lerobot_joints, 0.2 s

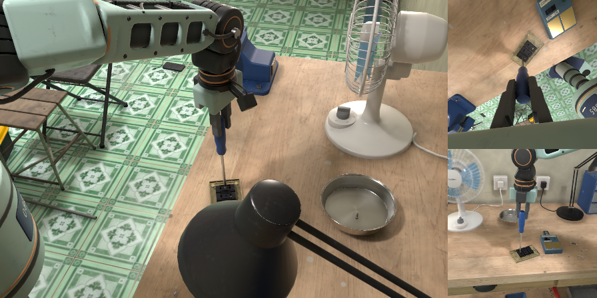R joints 61 57 67 98 -58 67 -91, 566 -185 182, 0 -1 -100, -92 -40 0, 19. Torso joints 248. Camera 269 -782 775, 32 65 -69, 87 -49 -5
{"j1.pos": 61.5, "j2.pos": 57.2, "j3.pos": 67.2, "j4.pos": 97.9, "j5.pos": -58.0, "j6.pos": 66.7, "j7.pos": -90.6, "grip.pos": 23, "t1.pos": 248.3}

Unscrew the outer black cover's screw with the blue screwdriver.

{"j1.pos": 62.8, "j2.pos": 62.9, "j3.pos": 72.1, "j4.pos": 97.4, "j5.pos": -63.8, "j6.pos": 71.0, "j7.pos": -129.7, "grip.pos": 0, "t1.pos": 248.4}
